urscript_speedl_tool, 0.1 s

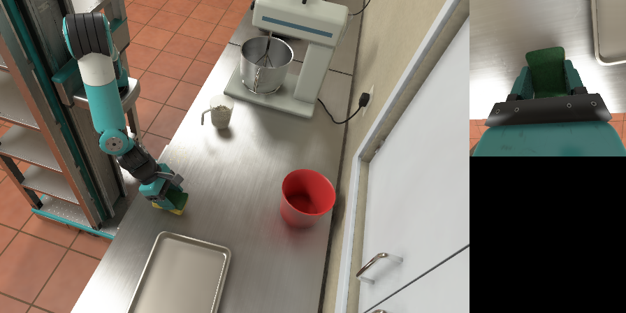R -105 885 528, 53 83 -15, -28 0 -96, 53. Camera 942, 7 78 62, 100 -9 0

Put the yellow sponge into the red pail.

speedl(in_tool([0.000, 0.000, 0.000, 0.00, 0.00, 0.00]), a=5)
rq_move(118)
